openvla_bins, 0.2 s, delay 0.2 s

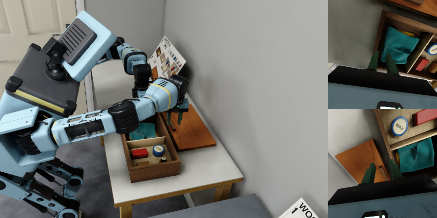R 47 61 1263, -7 81 59, -99 3 -16, 40. L -116 -4 1349, -8 81 58, 30 57 -76, 22. Base. Camera 920, 7 -81 -58

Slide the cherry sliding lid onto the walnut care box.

128 128 128 128 128 128 92 128 128 128 128 128 128 51 135 136 141
